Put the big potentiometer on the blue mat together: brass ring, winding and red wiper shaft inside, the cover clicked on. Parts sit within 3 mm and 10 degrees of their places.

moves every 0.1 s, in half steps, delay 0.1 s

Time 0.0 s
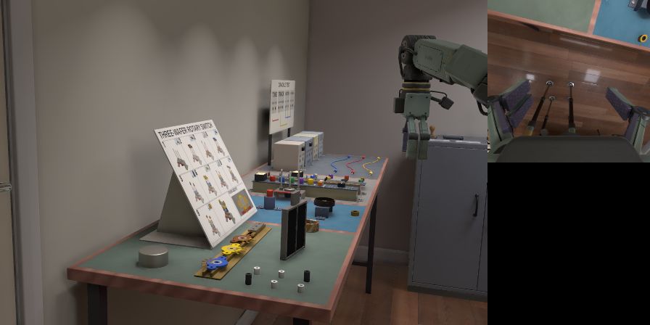C508 R600533555500600500513500599120e611492468

hold
B503500498
B512501492
B524501484
B536502475
B547502468
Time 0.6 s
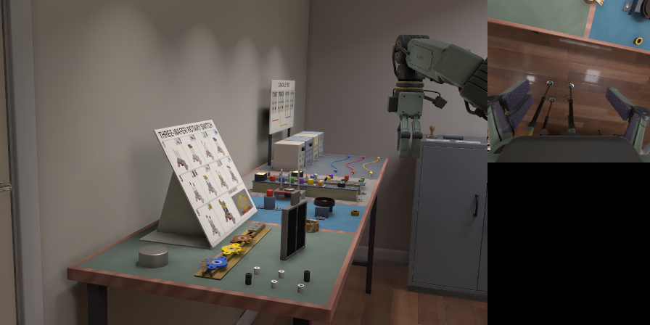C508 R596533559500600500516500599120e606492470

B555502463
B563502458
B566502455
B568501453
B570501452
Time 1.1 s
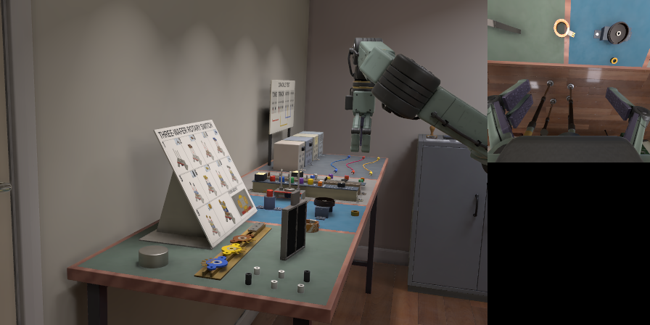C508 R574533583500600500530500596120e574492492

B568501454
B564502456
B556502461
B548502467
B538501474
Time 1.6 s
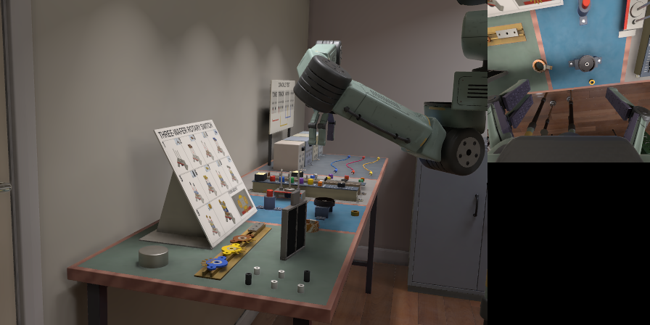C508 R555533612500600500544500590120e540492523

B526501482
B514501490
hold
hold
hold
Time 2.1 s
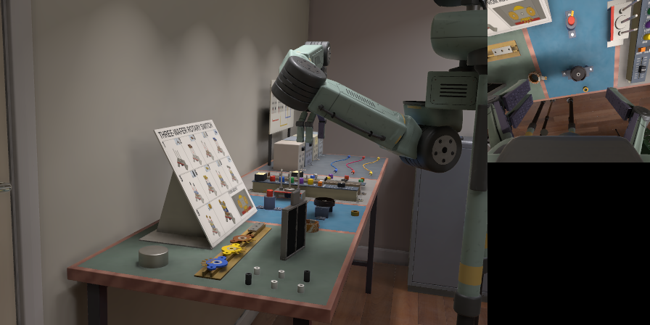C508 R551533620500600500548500588120e529492535

hold
hold
R507508500500500500460
R519516501500500500460
R536532504500498500460
R552546506500498500460
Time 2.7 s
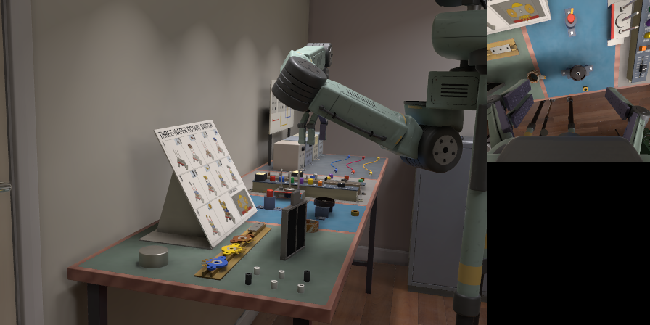C508 R552535620500600500548500588116e529493535

R567562507500496500460
R577572510500496500460
R582574510501496498460e479532552
R580576509501496498465e478540561
R577584507501496498500
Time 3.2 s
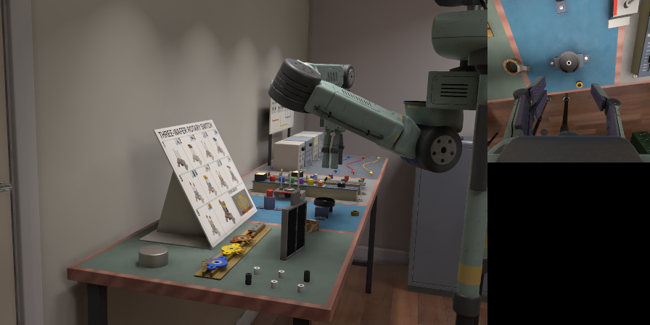C508 R569550623499600500545500589073e527495543

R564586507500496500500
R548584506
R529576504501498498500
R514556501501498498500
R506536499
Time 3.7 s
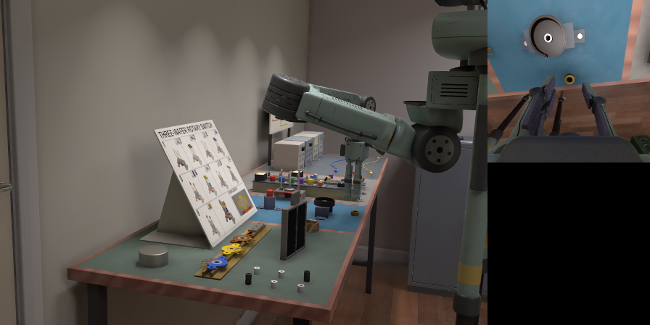C508 R584572624500600500543500590048e524501558

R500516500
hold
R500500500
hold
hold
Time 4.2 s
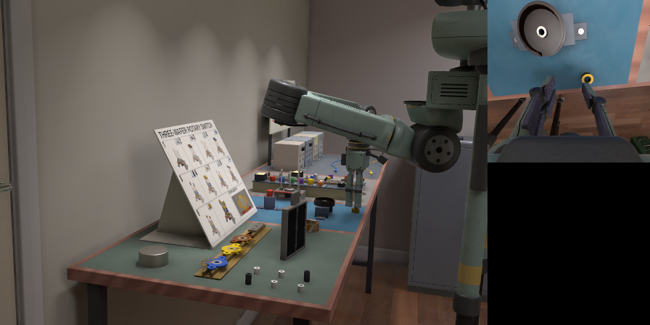C508 R585576624500600500542500591048e524503559

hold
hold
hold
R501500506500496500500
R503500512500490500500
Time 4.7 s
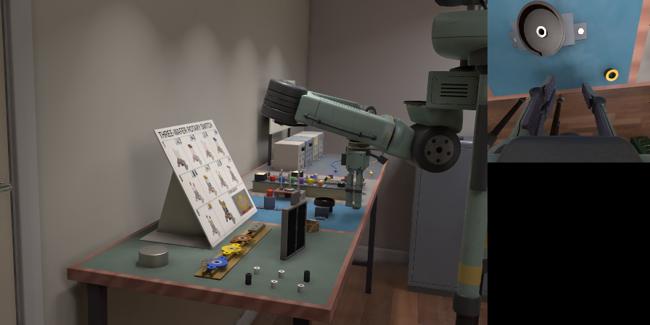C508 R585576624500600500542500591048e524503559

R508502526500482500500
R510504537500474500500
R511504545500470500500
R513506547500470500488
R512512541500478500500
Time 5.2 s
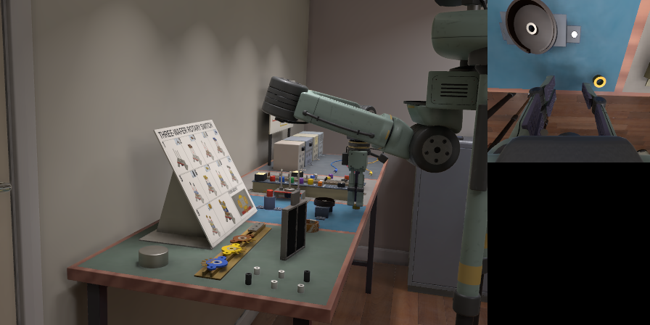C508 R587577631500600500526500597048e525502567

R509518529500488500500
R504522515
R501522506
R500514500
hold
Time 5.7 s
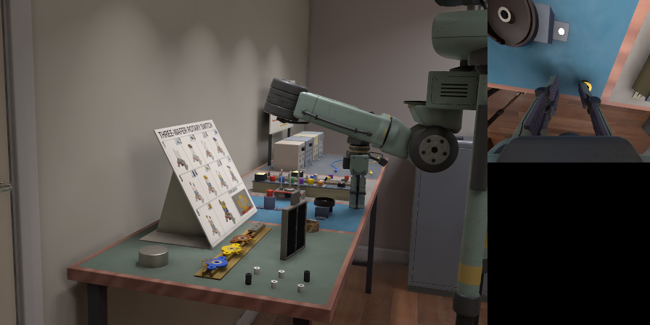C508 R588581638500600500515500599036e526503575

R500506497500500500477
hold
hold
hold
hold
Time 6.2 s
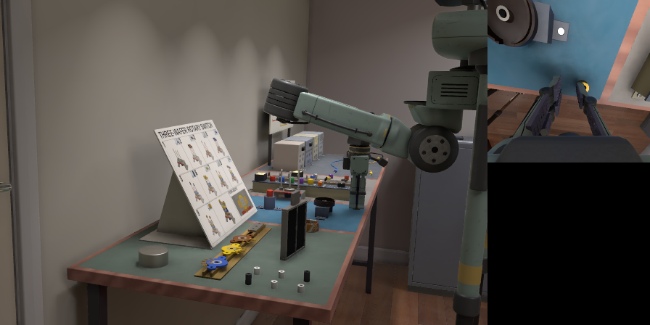C508 R588581638500600501515499599022e526503575

hold
R500500500
R500490500
R497470498500498500500
R489446495500496500500
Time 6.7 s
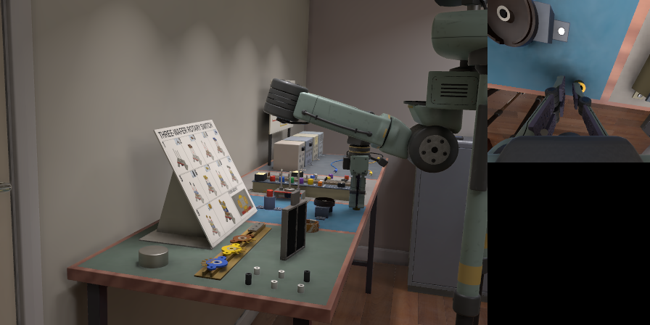C508 R588581638500600500515500599013e526503575

R475436487500494500500
R455438480498494499500
R434454469498494499500
R415478460500492500500
R412496458499492502500
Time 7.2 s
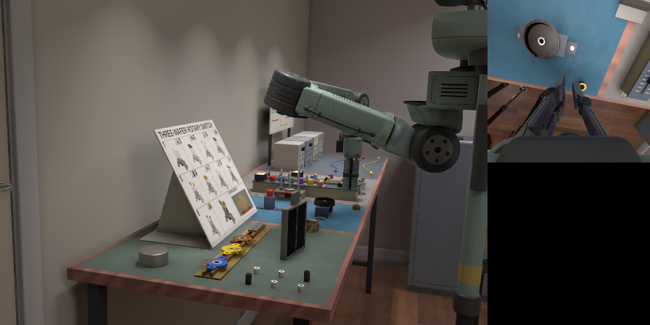C508 R580567634501600500510500599013e525498562

R420506461499494502500
R441510472499496502500
R463514483500496500500
R482514491
hold
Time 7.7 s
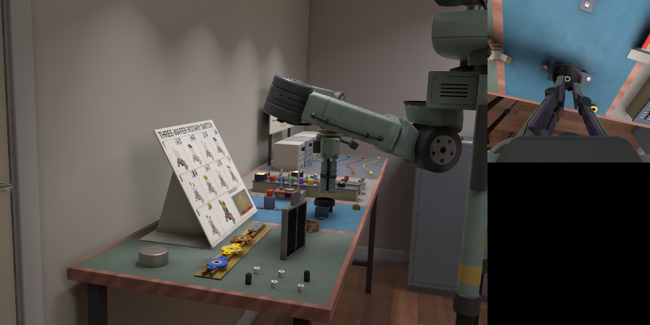C508 R563568625500600500505500600013e525502543

hold
hold
hold
R505494504500500500535
R513488509
R530486520
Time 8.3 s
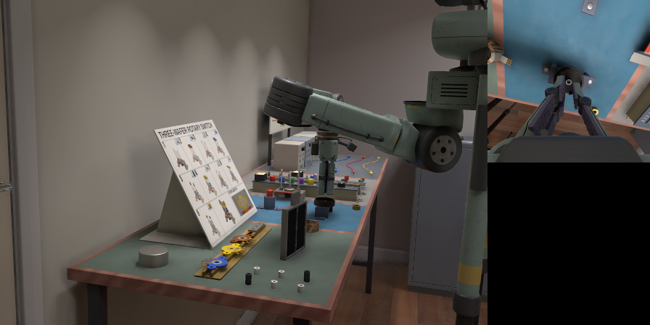C508 R562569625500600500505500600014e525502543

R549488531500498500500
R570492544
R582496550500498500500
R587508551500498500500e508504610
R581520549500496500500e505530608
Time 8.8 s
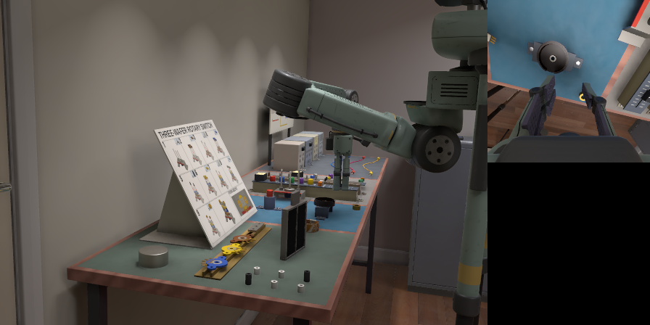C508 R576566634500600500504500600048e525498559

R565536540e505536588
R541544525
R522540511
R509528504
R502514501
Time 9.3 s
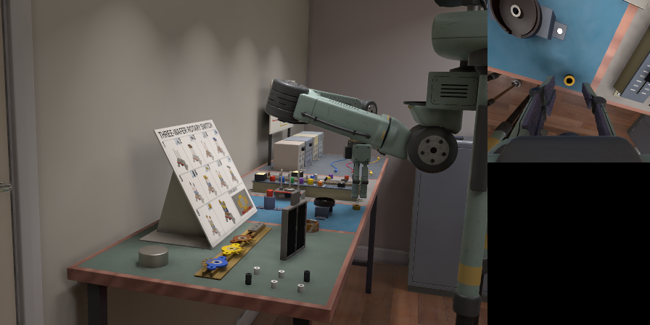C508 R590574642500600499502501600048e527504579

hold
hold
R499504502500498500488
R499512502
R499522502500500500500
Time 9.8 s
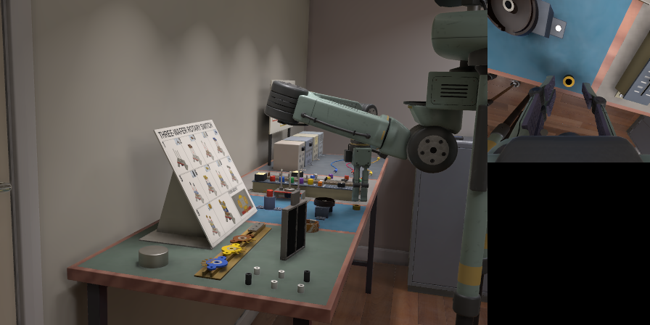C508 R590576643500600500501500600048e527504579

R498526499
R498524499
R500516500
R500508500
hold
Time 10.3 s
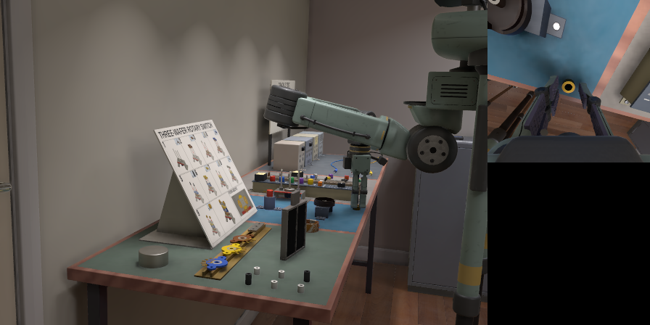C508 R590582643500600500501500600036e526507580

hold
R500500500500500500477
hold
hold
hold
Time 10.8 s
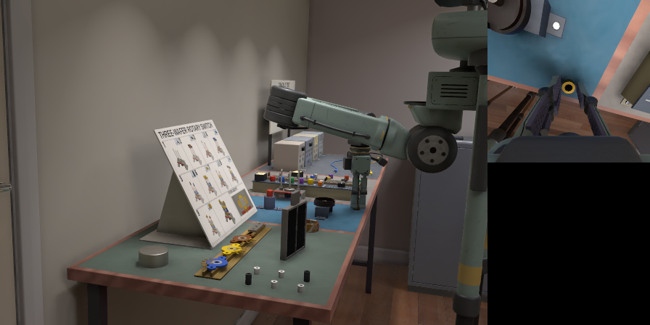C508 R590582643500600500501500600024e526507580

hold
hold
hold
hold
R500494500
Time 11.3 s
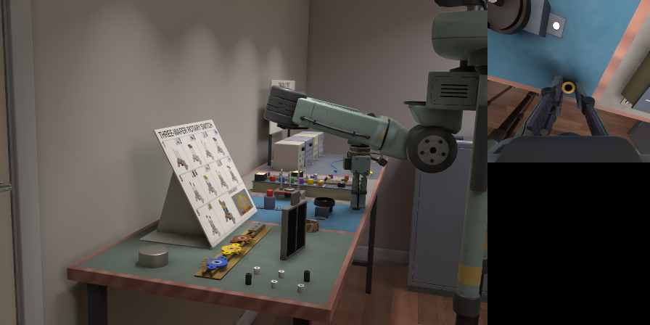C508 R590582643500600500501500600021e526507580

R500484500
R495464496500498500500
R488444493500496500500
R471434481500494500500
R449438468500494500500
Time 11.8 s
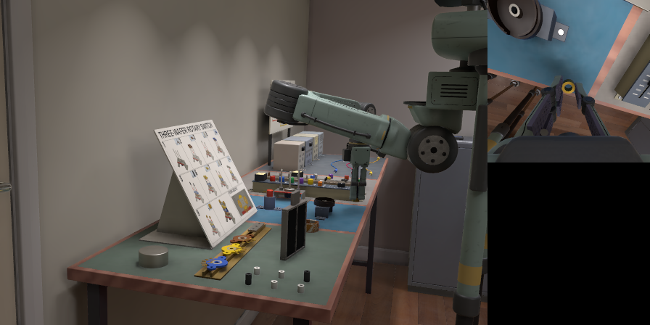C508 R588574642500600500500500600021e526504577

R427456454500492500500
R413480446498492499500
R413498446497494500500
R421506452499494502500
R442512465499494502500
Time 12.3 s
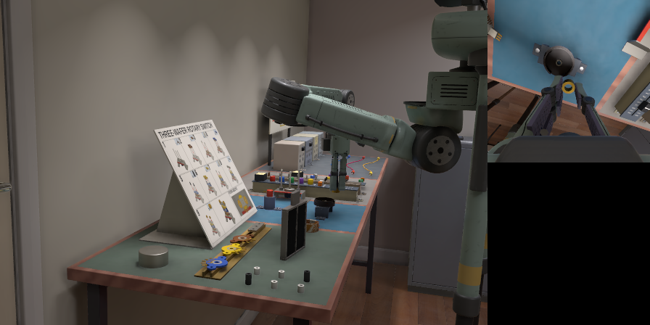C508 R569566629501600500493500600021e524503553

R462516477
R483514490
hold
hold
R500500500
hold
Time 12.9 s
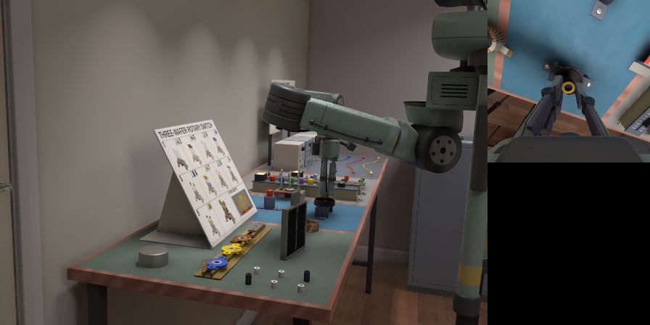C508 R562569625500600500491500600021e524505543

R500504500
R499512502
R499518502
R500518500
R500512500
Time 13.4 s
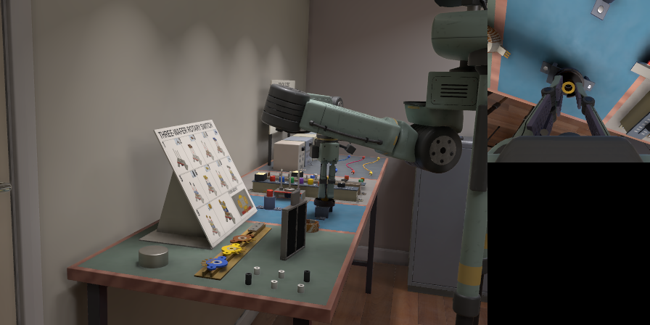C508 R562572625500600500491501600021e523506544

R500506500
hold
hold
hold
R500500500500500500511
hold
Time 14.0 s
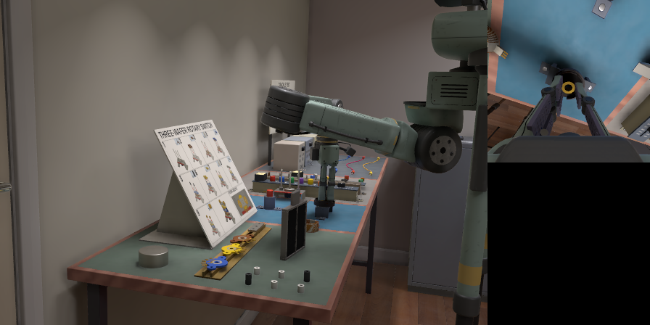C508 R562573625500600500491500600021e523507544

hold
hold
R498496499500500500540
R500488497500500500540
R495484486500498500540
